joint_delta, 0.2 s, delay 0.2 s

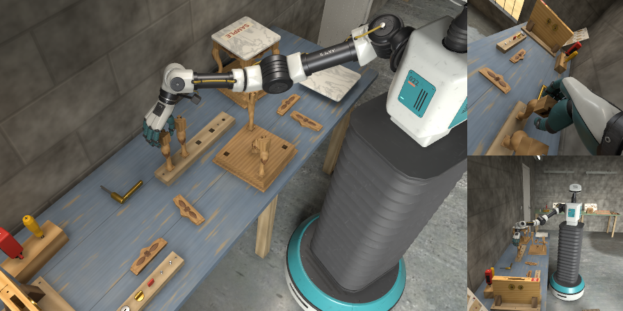R joints 54 30 40 43 -70 -46, 610 -481 207, 0 0 -100, 94 34 0, 49, tips 15 15 125, 21 79 125, 4 79 125, -13 80 122, -27 82 110. Torso joints 457. Base. Camera 886 412 1268, -32 -52 -79, -85 53 0

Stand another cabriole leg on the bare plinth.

R499498487502513491499t500502500i500498500m500497500r500497500l500499500 B500500500
